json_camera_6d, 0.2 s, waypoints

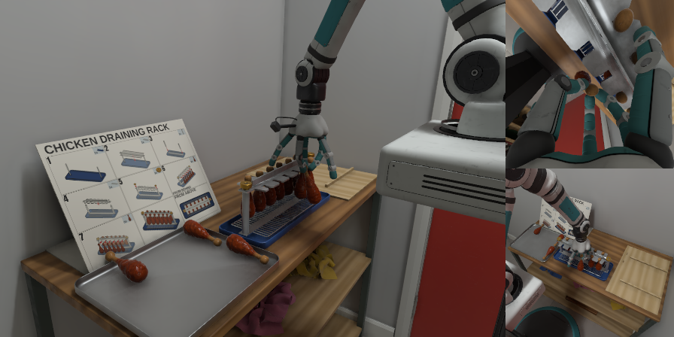R 150 -6 1004, -1 95 30, 58 -24 78, 16, tips 0 -16 146, 93 -31 143, 10 13 147, -8 12 146, -93 -30 143. Base. Camera 1234, 2 -95 -30
{"arm": {"position": [0.150, -0.006, 1.004], "rotation": [-0.818, -0.185, 0.545, 0.575, -0.239, 0.782], "gripper": 0.016, "thumb": [0.000, -0.016, 0.146], "index": [0.093, -0.031, 0.143], "middle": [0.010, 0.013, 0.147], "ring": [-0.008, 0.012, 0.146], "little": [-0.093, -0.030, 0.143]}, "base": [0.000, 0.000, 0.000]}

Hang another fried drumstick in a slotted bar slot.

{"arm": {"position": [0.135, -0.009, 1.014], "rotation": [-0.817, -0.185, 0.546, 0.576, -0.239, 0.782], "gripper": 0.001, "thumb": [0.000, -0.014, 0.145], "index": [0.099, -0.032, 0.140], "middle": [0.008, 0.010, 0.145], "ring": [-0.008, 0.012, 0.146], "little": [-0.099, -0.033, 0.140]}, "base": [0.000, -0.001, 0.000]}
